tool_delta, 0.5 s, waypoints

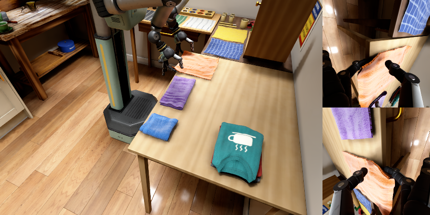R 106 684 1058, 61 78 -18, -71 63 32, 39, tips 0 -30 145, 23 102 129, 0 27 147, -23 103 129. L 195 683 1264, 55 77 -31, 72 -63 -27, 40, tips 0 30 145, 23 -103 129, 0 -28 146, -23 -103 129. Base. Camera 1508, 0 70 72, 100 -1 0

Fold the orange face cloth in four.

R499507498500500500481t500509500i500500501m500489500r500500500 L499494498500500500484t500492500i500500500m500509500r500499499 B500500500
